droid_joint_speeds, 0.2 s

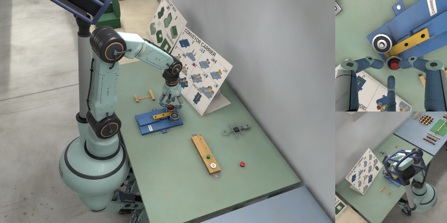R joints -15 -5 129 -4 45 -103, 307 82 69, 3 1 -100, -50 87 -1, 38, tips 0 -27 132, 24 14 132, -24 14 132. Torso joints 176. Base. Camera -61 -903 1105, 23 66 -72, 94 -33 0

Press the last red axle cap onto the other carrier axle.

[0.53, -0.42, 0.35, 0.18, -0.69, -0.66, 0.73, 0.000, 0.000, 0.000, 0.000, 0.000, 0.000, 0.004, -0.005, 0.000, 0.000, 0.000, 0.000, 0.00]
